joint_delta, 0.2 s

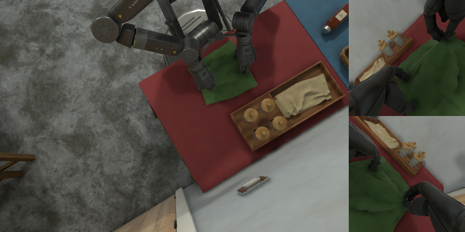R joints -30 61 -10 130 14 -53 52, 278 -318 829, -2 0 -100, 100 -1 -2, 0, tips 17 53 122, 23 67 125, 6 61 125, -10 43 56, -22 42 51. L joints 19 -1 -70 95 -10 -78 50, 310 -139 796, 0 0 -100, -92 38 -1, 56, tips 15 -11 124, 24 -82 126, 6 -82 125, -10 -40 66, -22 -39 59. Torso joints 373. Base. Camera 454 -646 2057, -12 11 -99, 66 75 0

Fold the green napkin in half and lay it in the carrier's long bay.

R499500501500500500500500t501514493i499492498m500490496r500500500l501499500 L499500500496499505501496t500497500i500503500m500503500r500499500l500500500 B500500500
